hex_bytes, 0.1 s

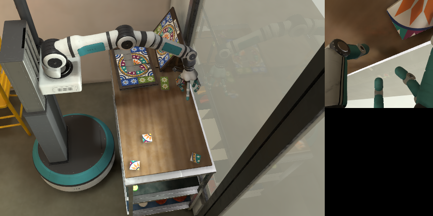R 298 1491 1133, 14 96 -26, 98 -10 17, 64, tips 0 -40 147, 113 -37 128, 24 32 147, -24 32 146, -112 -36 130. Base. Camera 1539, 7 83 55, 100 -9 0

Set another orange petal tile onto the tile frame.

8237F37A281783B81D992800800800800800800800800800800800800800800800800800800
